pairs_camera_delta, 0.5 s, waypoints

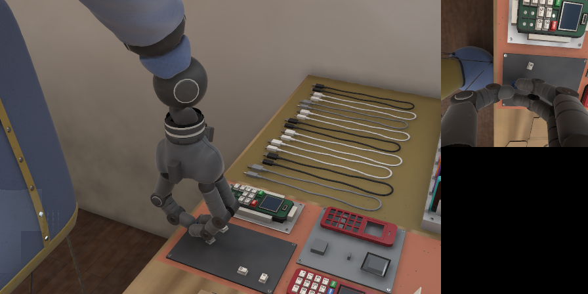R -42 135 834, 6 86 50, 90 17 -40, 0, tips 0 -12 159, 15 12 161, -15 8 159. Camera 573, 1 -86 -52

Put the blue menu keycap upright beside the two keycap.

position x=+72 y=-43 z=+43 rotation rx=-2.9 ry=+4.3 rz=+8.8 thumb thumb_x=+0 thumb_y=+3 thumb_z=-2 index index_x=+0 index_y=-4 index_z=-2 middle middle_x=+0 middle_y=+0 middle_z=+0
